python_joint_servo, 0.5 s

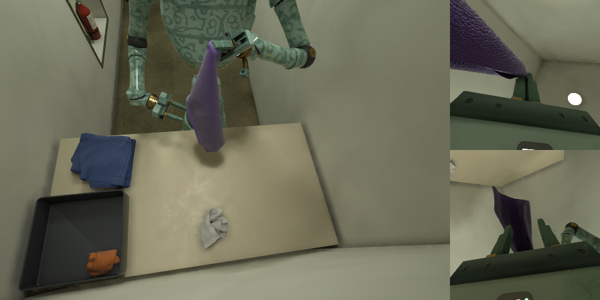R joints -10 17 1 98 117 -78 115, 359 -145 318, 37 90 -21, -92 38 0, 51. L joints 51 30 -59 126 135 29 25, 426 -30 742, 53 -71 47, 18 64 75, 3. Torso joints 620. Base. Camera 940 -111 1186, -40 14 -90, 13 99 10
right.servo_j([-0.183, 0.290, 0.018, 1.716, 2.034, -1.366, 2.006])
right.gripper.move(0.051)
left.servo_j([0.883, 0.522, -1.029, 2.200, 2.354, 0.504, 0.431])
left.gripper.move(0.003)
torso.move(0.620)
base.move(0.000, 0.000, 0.000)

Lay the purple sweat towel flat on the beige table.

right.servo_j([-0.027, 0.258, -0.127, 1.614, 1.936, -1.378, 2.063])
left.servo_j([0.884, 0.523, -1.030, 2.202, 2.355, 0.505, 0.431])
left.gripper.move(0.000)
